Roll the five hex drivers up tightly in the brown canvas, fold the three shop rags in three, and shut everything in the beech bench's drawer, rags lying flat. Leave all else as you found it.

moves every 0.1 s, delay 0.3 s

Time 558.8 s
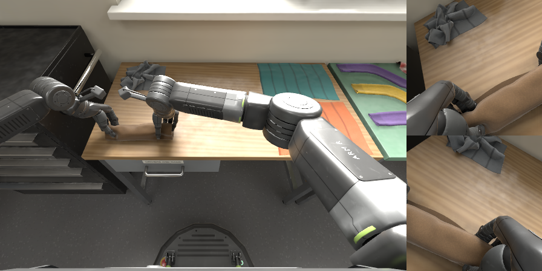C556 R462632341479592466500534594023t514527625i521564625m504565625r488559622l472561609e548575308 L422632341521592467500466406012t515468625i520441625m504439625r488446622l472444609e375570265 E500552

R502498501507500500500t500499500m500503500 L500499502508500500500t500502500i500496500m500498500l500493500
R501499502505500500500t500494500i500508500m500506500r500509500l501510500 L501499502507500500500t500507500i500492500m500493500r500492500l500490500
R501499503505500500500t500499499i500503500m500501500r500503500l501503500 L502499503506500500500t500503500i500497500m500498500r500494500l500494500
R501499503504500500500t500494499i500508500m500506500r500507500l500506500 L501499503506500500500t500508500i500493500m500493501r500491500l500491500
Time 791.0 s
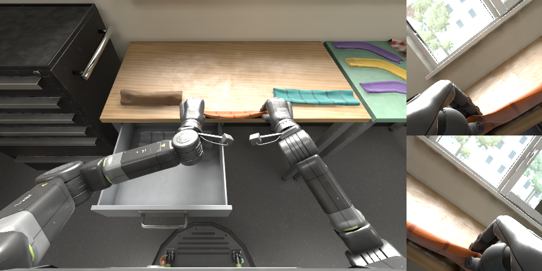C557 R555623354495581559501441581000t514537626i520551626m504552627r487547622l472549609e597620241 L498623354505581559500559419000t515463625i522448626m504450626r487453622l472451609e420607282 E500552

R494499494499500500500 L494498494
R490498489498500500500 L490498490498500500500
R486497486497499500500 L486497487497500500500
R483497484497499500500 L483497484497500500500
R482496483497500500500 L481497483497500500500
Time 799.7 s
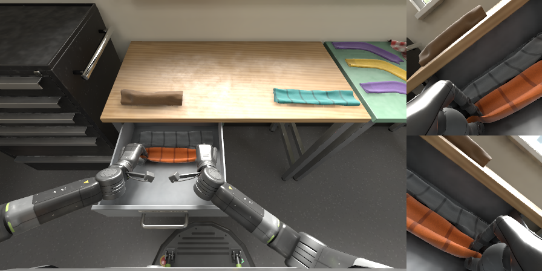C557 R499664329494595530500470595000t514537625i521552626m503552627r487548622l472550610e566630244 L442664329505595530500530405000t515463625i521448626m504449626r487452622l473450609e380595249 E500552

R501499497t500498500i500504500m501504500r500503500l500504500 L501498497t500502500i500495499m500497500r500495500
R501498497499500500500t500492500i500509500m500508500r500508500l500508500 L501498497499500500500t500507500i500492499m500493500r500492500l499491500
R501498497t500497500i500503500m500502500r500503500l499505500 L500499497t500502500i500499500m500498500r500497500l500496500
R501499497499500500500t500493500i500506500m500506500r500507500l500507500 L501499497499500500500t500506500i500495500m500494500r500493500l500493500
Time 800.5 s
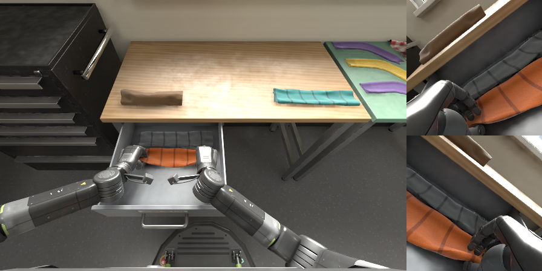C557 R499663326495596527500473596018t515531624i521563625m504563625r487563622l472565609e566630243 L442663326505596528500528404016t515469624i521437625m504437625r487436622l472434609e379593248 E500552

R501499497t500498500i500502500m500502500r500502500l500502500 L501499497499500500500t500502500i500498500m500498500r500498500l500498500
R501499497499500500500t500493500i500506500m500507500r500507500l500507500 L500499497t500507500i500493500m500493500r500493500l500493500e498495502
R501499496t500498500i500502500m500502500r500502500l500502500 L500498497499500500500t500502500i500498500m500498500r500498500l500498500e498495502
R501499496499500501500t500493500i500507500m500506500r500506500l500507500 L500498497499500500500t500507500i500494500m500494500r500494500l500494500
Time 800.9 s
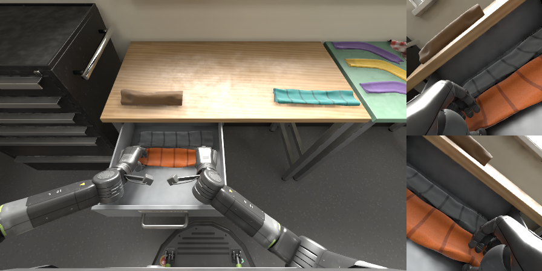C557 R499663325495597526500474597029t515525624i521569625m504569625r487569622l472571610e566630242 L442663325505596526500526403028t515475624i521431625m504431625r487431622l472429610e379593248 E500552

R501499497498500501500t500493500i500506500m500506500r500506500l500506500 L501499497t500507500i500494500m500494500r500494500l500494500
R500499499499500500500i500505500 L501499498499500500500
hold
hold
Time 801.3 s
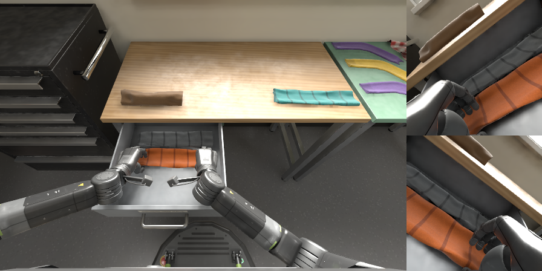C557 R499663323494597524501476597043t514518624i521576625m504576625r487576622l472579610e567630242 L442663323505597525500525403042t515482624i521424625m504424625r487424622l472422610e378592248 E500552

hold
R501497500t501498500i500502500m500502500r500502500l500502500 L501496500t500502500i500498500m500498500r500498500l500498500
R501493499499500500500t501495500i500505500m500505500r500505500l500505500 L501493500t500505500i500495500m500495500r500495500l500495500
R501488498i500505500 L501488499499500500500
R501483498498500500500t500498500i500502500m500501500r500502500l500501500e501500506 L501483498498500500500t500502500i500499500m500499500r500498500l500499500
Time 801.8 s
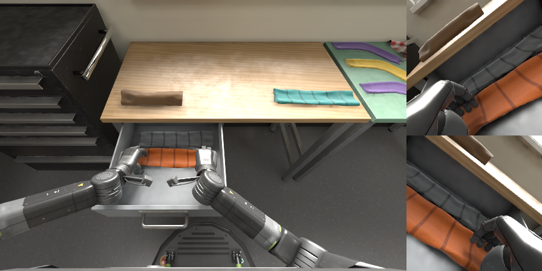C557 R499663323495597524500476597048t514515624i521578625m504578625r487579622l472581610e566630242 L442663323505597524500524403048t515485624i521422625m504422625r487421622l472419610e378591248 E500552

R502478499497500500500t500495500i500505500m500505500r500505500l500505499 L501477499497500500500t500505500i500495500m500495500r500495500l500495499
R502475500496499500500t500493500i500507500m500507500r500507500l501504500 L502474500496500500500t500507500i500493500m500493500r500493500l501496500
R502470503495499500500 L503470502495500500500
R503466505494500500500l501501500e492496519 L503467504494500500500l500499500
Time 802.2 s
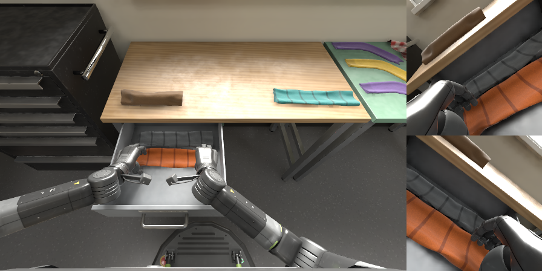C557 R499657322495597522500478598057t515511624i521583625m504583625r487583622l472585610e566630244 L442657322505597522500522403056t515489624i521418625m504418625r487417622l472415610e376588249 E500552

R505463506494500500500l500502499e497493531 L504464506493500500500l499498499
R506464507493500500500e499491534 L506463507493500501500
R513467510493500500500e499491529 L513466509493501501500
R519470512494500500500e503490525 L520470512494501500500
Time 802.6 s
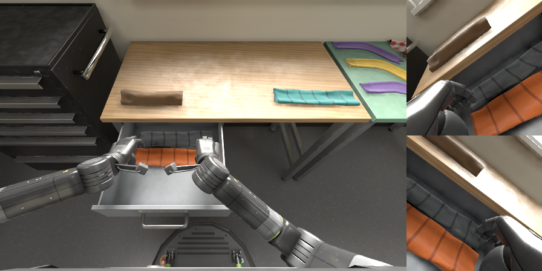C557 R500644323495599514500486599070t515504624i521589625m504589625r487590622l473590609e564628252 L443644323505599515500515401070t515496624i521411625m504411625r487410622l473410609e374582252 E500552

R528476515495500500500e520485529 L528476515495500500500
R536480518495500500500e536479532 L535479517495500500500
R541482519495500500500e536480525 L539482519495500500500
R541482519495500500500e527484516 L540482519496500500500
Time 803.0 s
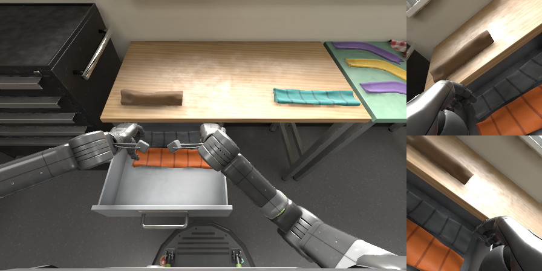C557 R506631326495600505500495600071t515504624i521589625m504589625r487590622l473588610e568624264 L449631327505600506500506400070t515496624i521411625m504411625r487410622l473412610e379582263 E500552

R540482519496500500500e521487512 L539482519496500500500
R539483520496500500500e520487510 L538483520497500500500e537500538
R537487522e518487509 L536487522498500500500
R534490524498501500500e516487508 L534490524498500500500
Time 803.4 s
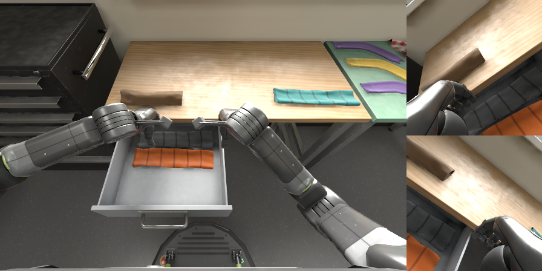C557 R522623334495600498500501600071t515504624i521589625m504589625r487590622l473588610e580616272 L465623334505600499500499400070t515496624i521411625m504411625r487410622l473412610e392586280 E500552

R532494526 L532494526
R531496528500500500500 L530495528
R530498529 L528497528
R529497529 L528497529
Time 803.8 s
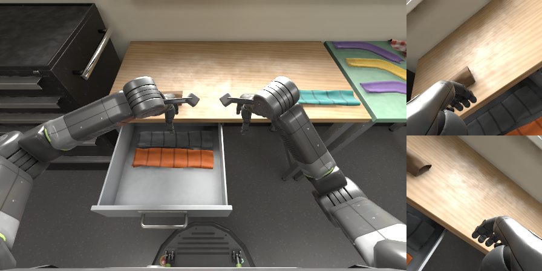C557 R537619344494600494500506600071t515504624i521589625m504589625r487590622l473588610e587611275 L480619344505600494500494400070t515496624i521411625m504411625r487410622l473412610e408585293 E500552

R528497528 L527498528
R525498525 L524497525
R518498518 L518498518
R512497512 L511498512
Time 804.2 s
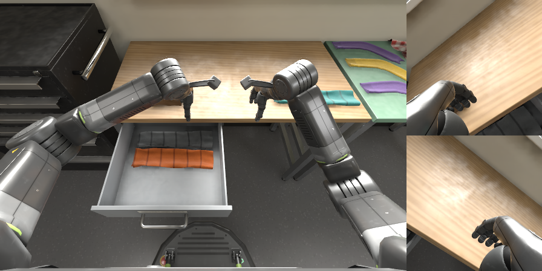C557 R548618355495600494500506600071t515504624i521589625m504589625r487590622l473588610e590607277 L491618355505600494500494400070t515496624i521411625m504411625r487410622l473412610e418584298 E500552

R505498505
L500498501501500500500
L499499499
hold
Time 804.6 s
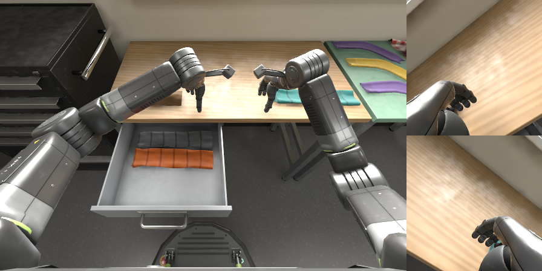C557 R557618364494600494500506600071t515504624i521589625m504589625r487590622l473588610e592604280 L499618364505600494500494400070t515496624i521411625m504411625r487410622l473412610e428582302 E500552

hold
hold
R498499498
R498498498 L498499498
hold
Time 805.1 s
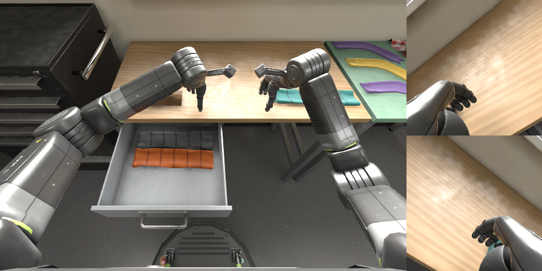C557 R557618364495600495500505600071t515504624i521589625m504589625r487590622l473588610e592604280 L499618364505600495500495400070t515496624i521411625m504411625r487410622l473412610e429582302 E500552

hold
R499499499
hold
B500498500
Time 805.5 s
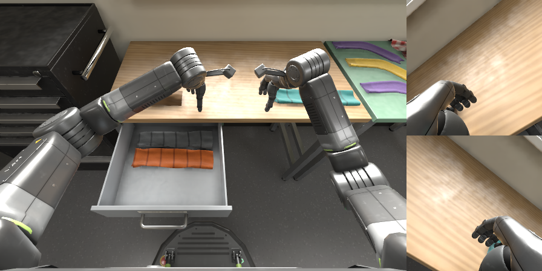C557 R557618364495600495500505600071t515504624i521589625m504589625r487590622l473588610e592604280 L499618364505600495500495400070t515496624i521411625m504411625r487410622l473412610e428583302 E500552

B500491500
B500482500
B500472500
B500462500
B500455499
B500448499
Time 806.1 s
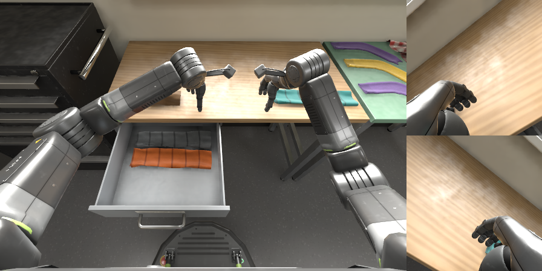C557 R557617364495600495500505600071t515504624i521589625m504589625r487590622l473588610e595604280 L499618364505600495500495400070t515496624i521411625m504411625r487410622l473412610e432583302 E500552

B500443500
B500439500
B500437499
B500436499
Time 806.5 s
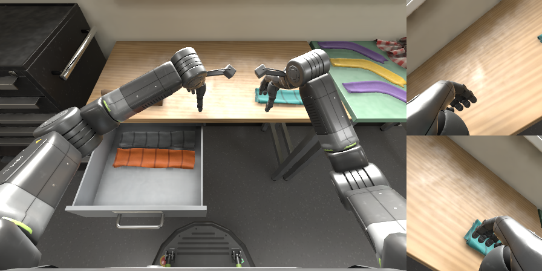C557 R557618364495600494500506600071t515504624i521589625m504589625r487590622l473588610e593604280 L499618364505600495500495400070t515496624i521411625m504411625r487410622l473412610e429583302 E500552

B501436500
B501438500
B500442500
B500447500
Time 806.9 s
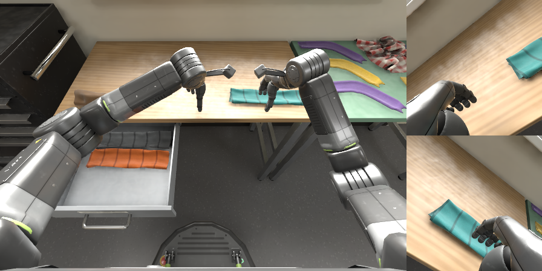C557 R557618364495600495500506600071t515504624i521589625m504589625r487590622l473588610e592604280 L499618364505600495500495400070t515496624i521411625m504411625r487410622l473412610e428583302 E500552

B500453500
B500462499
B500471499
B500480500
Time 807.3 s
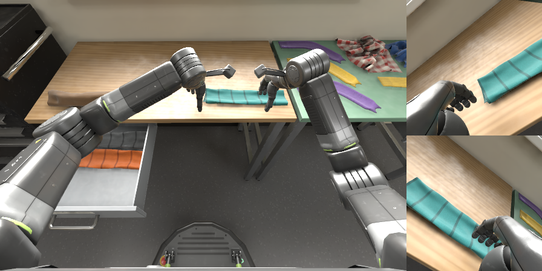C557 R556618364494600494500506600071t515504624i521589625m504589625r487590622l473588610e591604280 L498618364505600495500495400070t515496624i521411625m504411625r487410622l473412610e427583302 E500552

B500490501
R498498499
L498498499
hold
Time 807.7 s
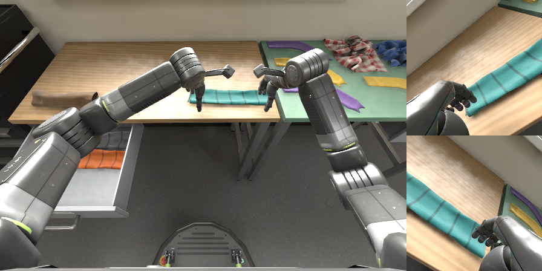C557 R556618364494600494500506600071t515504624i521589625m504589625r487590622l473588610e591604280 L498618364505600495500495400070t515496624i521411625m504411625r487410622l473412610e427583302 E500552

hold
hold
hold
hold
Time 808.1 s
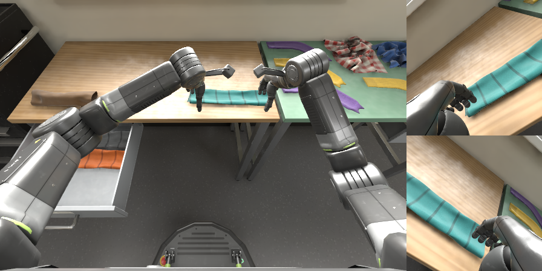C557 R557617364495600495500505600071t515504624i521589625m504589625r487590622l473588610e592604280 L499617364505600495500495400070t515496624i521411625m504411625r487410622l473412610e429583302 E500552

hold
R499500501 L499500501
R499501502 L500502503
R499504505 L500504507
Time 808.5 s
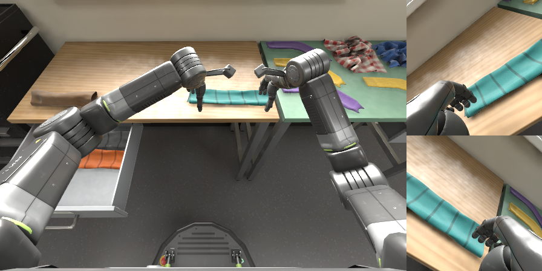C557 R557618364495600495500505600071t515504624i521589625m504589625r487590622l473588610e592604280 L499617364505600495500495400070t515496624i521411625m504411625r487410622l473412610e428582302 E500552

R499506507 L500507510
R499507509 L500508512
R498508510 L500509513
R498508510 L499508513
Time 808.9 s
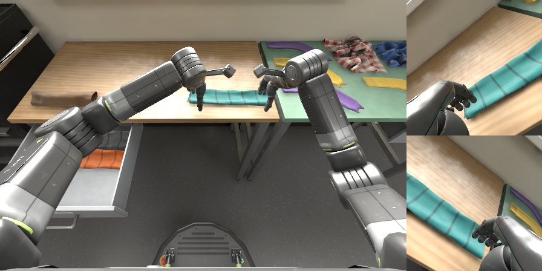C557 R557619366495600494500506600071t515504624i521589625m504589625r487590622l473588610e591604281 L499619366505600495500495400070t515496624i521411625m504411625r487410622l473412610e430583303 E500552

R498508508 L500508511500499499500
R499508506 L500508508
R499508503 L500508504
R499507500 L499507501501500500500
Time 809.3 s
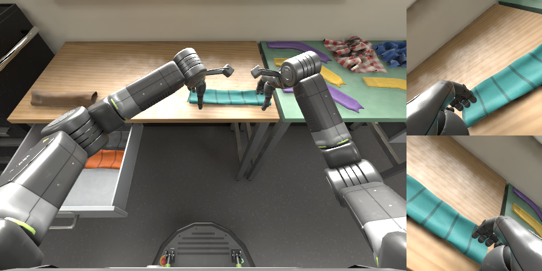C557 R556623370495600494500506600071t515504624i521589625m504589625r487590622l473588610e589603282 L499623372505600494500494400070t515496624i521411625m504411625r487410622l473412610e433583303 E500552

R499507498 L499507499
R500507497 L499507498
R500506498 L499506498
R499504498 L499504498
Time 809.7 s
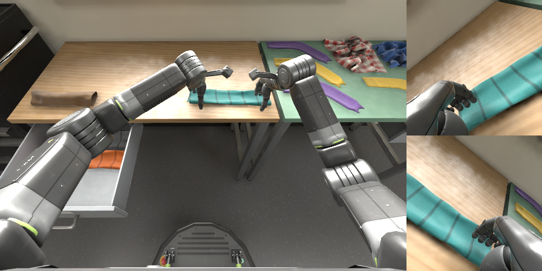C557 R556627371495600494500506600071t515504624i521589625m504589625r487590622l473588610e588604282 L499627374505600495500495400070t515496624i521411625m504411625r487410622l473412610e434584302 E500552

R499502499 L499503498
R499500499
hold
hold
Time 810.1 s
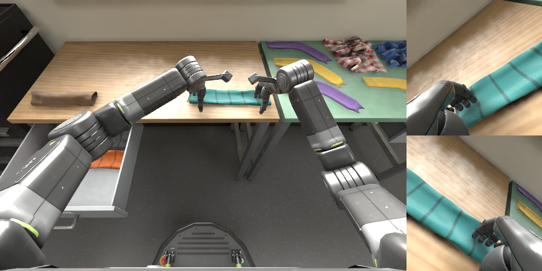C557 R556630371495600494500506600071t515504624i521589625m504589625r487590622l473588610e588605280 L499630373505600495500495400070t515496624i521411625m504411625r487410622l473412610e434586302 E500552

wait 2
R499500499
L500500499
R500501499 L500501499
R500501499
R500501497 L499500497
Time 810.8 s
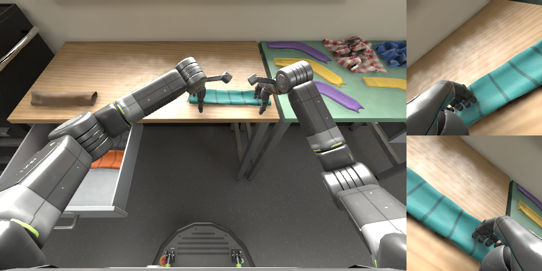C557 R556630371495600495500505600071t515504624i521589625m504589625r487590622l473588610e588606280 L499630373505600495500495400070t515496624i521411625m504411625r487410622l473412610e434586302 E500552

R499501495 L499500495
R499502492 L499500491
R500501488 L500500486
R500501485m500498500 L500500482
